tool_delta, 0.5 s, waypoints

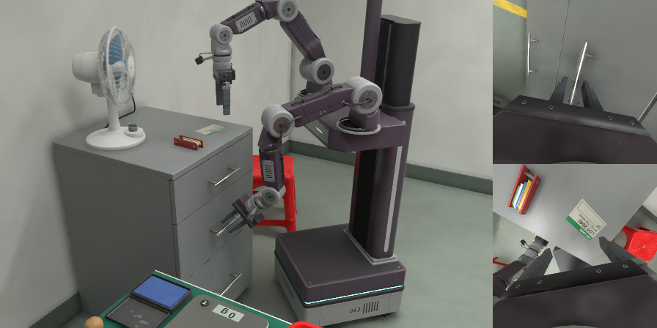R -88 533 1699, 0 100 0, -25 0 97, 110. L -70 939 1533, -61 71 35, -61 -71 36, 34. Camera 1024, 0 41 91, 100 0 0

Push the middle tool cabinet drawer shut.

R500500500500500500500 L501484411500500500522
